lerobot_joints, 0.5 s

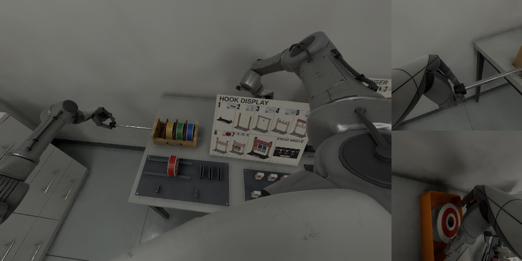R joints 69 57 -121 47 -97 66 -97, 555 -638 38, -46 -11 -88, 25 -97 -1, 68, tips 9 -8 133, 17 106 136, 7 47 80, -11 43 71. L joints 48 32 -43 58 85 -50 -9, 761 179 55, -21 -37 -91, -87 49 0, 10, tips 16 -32 134, 17 -69 135, 7 -49 67, -11 -47 60. Torso joints 882. Base. Head -23 54. Camera 125 -30 713, 53 -22 -82, -39 -92 0
{"right_j1.pos": 69.1, "right_j2.pos": 56.8, "right_j3.pos": -120.6, "right_j4.pos": 47.1, "right_j5.pos": -96.8, "right_j6.pos": 65.6, "right_j7.pos": -96.7, "right_grip.pos": 66, "right_thumb_x.pos": 9.0, "right_thumb_y.pos": -8.4, "right_thumb_z.pos": 133.5, "right_index_x.pos": 16.6, "right_index_y.pos": 105.7, "right_index_z.pos": 136.2, "right_middle_x.pos": 7.1, "right_middle_y.pos": 47.0, "right_middle_z.pos": 80.1, "right_ring_x.pos": -10.8, "right_ring_y.pos": 43.5, "right_ring_z.pos": 71.2, "left_j1.pos": 48.2, "left_j2.pos": 32.0, "left_j3.pos": -42.8, "left_j4.pos": 58.2, "left_j5.pos": 84.9, "left_j6.pos": -49.9, "left_j7.pos": -8.8, "left_grip.pos": 10, "left_thumb_x.pos": 15.6, "left_thumb_y.pos": -32.4, "left_thumb_z.pos": 133.8, "left_index_x.pos": 17.4, "left_index_y.pos": -68.8, "left_index_z.pos": 135.3, "left_middle_x.pos": 6.9, "left_middle_y.pos": -49.0, "left_middle_z.pos": 67.4, "left_ring_x.pos": -10.7, "left_ring_y.pos": -47.1, "left_ring_z.pos": 60.2, "t1.pos": 882.5, "forward.pos": 0.0, "left.pos": 0.0, "turn_left.pos": 0.0, "pan.pos": -22.7, "tilt.pos": 54.4}

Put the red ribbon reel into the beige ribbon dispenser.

{"right_j1.pos": 75.7, "right_j2.pos": 59.6, "right_j3.pos": -121.2, "right_j4.pos": 56.2, "right_j5.pos": -97.9, "right_j6.pos": 70.7, "right_j7.pos": -94.0, "right_grip.pos": 66, "right_thumb_x.pos": 9.1, "right_thumb_y.pos": -8.9, "right_thumb_z.pos": 133.5, "right_index_x.pos": 16.6, "right_index_y.pos": 111.1, "right_index_z.pos": 134.9, "right_middle_x.pos": 7.1, "right_middle_y.pos": 47.0, "right_middle_z.pos": 80.2, "right_ring_x.pos": -10.8, "right_ring_y.pos": 43.5, "right_ring_z.pos": 70.6, "left_j1.pos": 48.3, "left_j2.pos": 32.0, "left_j3.pos": -42.7, "left_j4.pos": 58.0, "left_j5.pos": 85.1, "left_j6.pos": -50.0, "left_j7.pos": -9.1, "left_grip.pos": 0, "left_thumb_x.pos": 18.6, "left_thumb_y.pos": -65.4, "left_thumb_z.pos": 119.8, "left_index_x.pos": 22.3, "left_index_y.pos": -34.8, "left_index_z.pos": 119.1, "left_middle_x.pos": 6.8, "left_middle_y.pos": -48.6, "left_middle_z.pos": 67.7, "left_ring_x.pos": -10.7, "left_ring_y.pos": -47.2, "left_ring_z.pos": 60.2, "t1.pos": 882.5, "forward.pos": 0.0, "left.pos": 0.0, "turn_left.pos": 0.0, "pan.pos": -22.7, "tilt.pos": 54.4}
